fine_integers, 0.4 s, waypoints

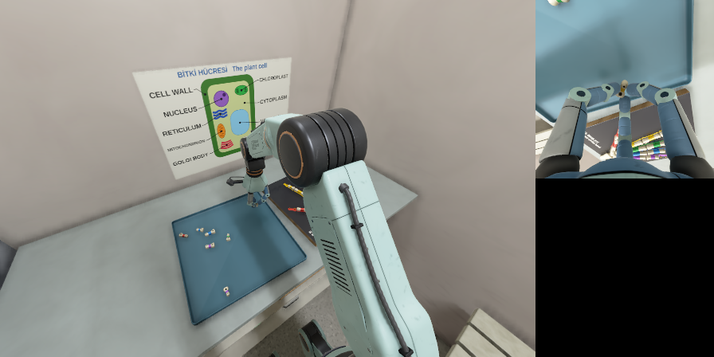R 524 -71 86, 0 2 -100, 59 -81 -1, 12, tips 0 -16 146, 10 6 145, -12 7 145. Base. Camera 53 165 646, 65 -41 -64, -53 -85 0
52441,-7149,8563,-29697,-9751,-92,1192,0,-1586,14597,1046,572,14451,-1212,720,14536,0,0,0

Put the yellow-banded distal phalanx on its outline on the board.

56207,-18278,8210,-30711,-6071,-83,789,0,-1266,14495,947,573,14451,-1047,518,14427,0,3,0
